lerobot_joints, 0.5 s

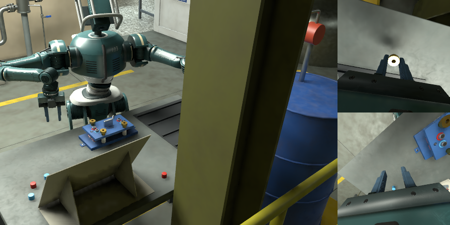R joints 95 73 -86 125 -84 97 59, 358 -298 168, 0 -1 -100, 12 99 -1, 40. L joints 91 37 -116 38 -70 75 14, 601 428 48, 0 1 -100, 27 -96 -1, 29. Torso joints 408. Base. Camera 1831 -435 1041, -78 38 -50, 40 91 6
{"right_j1.pos": 94.9, "right_j2.pos": 73.0, "right_j3.pos": -85.8, "right_j4.pos": 125.0, "right_j5.pos": -84.2, "right_j6.pos": 96.6, "right_j7.pos": 59.3, "right_grip.pos": 37, "left_j1.pos": 91.0, "left_j2.pos": 36.8, "left_j3.pos": -115.7, "left_j4.pos": 38.3, "left_j5.pos": -69.7, "left_j6.pos": 75.3, "left_j7.pos": 14.1, "left_grip.pos": 26, "t1.pos": 408.3, "forward.pos": 0.0, "left.pos": 0.0, "turn_left.pos": 0.0}

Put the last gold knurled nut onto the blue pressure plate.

{"right_j1.pos": 94.8, "right_j2.pos": 73.1, "right_j3.pos": -85.9, "right_j4.pos": 125.0, "right_j5.pos": -84.4, "right_j6.pos": 96.4, "right_j7.pos": 59.3, "right_grip.pos": 37, "left_j1.pos": 104.7, "left_j2.pos": 47.5, "left_j3.pos": -121.5, "left_j4.pos": 75.0, "left_j5.pos": -74.7, "left_j6.pos": 73.4, "left_j7.pos": 37.9, "left_grip.pos": 22, "t1.pos": 409.7, "forward.pos": 0.1, "left.pos": -0.2, "turn_left.pos": 0.0}
